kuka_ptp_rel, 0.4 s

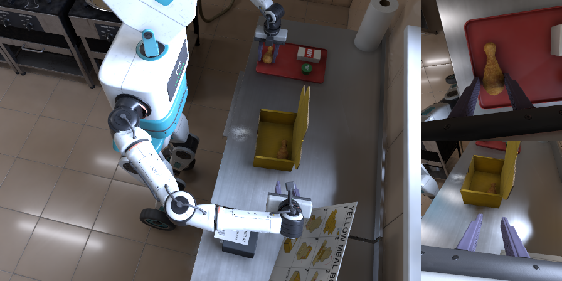R joints 82 44 -80 54 -51 87 -87, 568 -227 999, -7 71 -70, 100 9 -1, 41. L joints 107 76 -125 105 -90 72 -61, 399 424 873, -1 0 -100, 100 2 -1, 53. Torso joints 386. Base. Camera 475 -759 2185, -14 47 -87, 97 25 -2

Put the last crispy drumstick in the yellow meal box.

L: PTP_REL {A1 -0.06, A2 0.20, A3 0.08, A4 -0.10, A5 0.19, A6 -0.14, A7 -0.29}
L: GRIP(47.0)
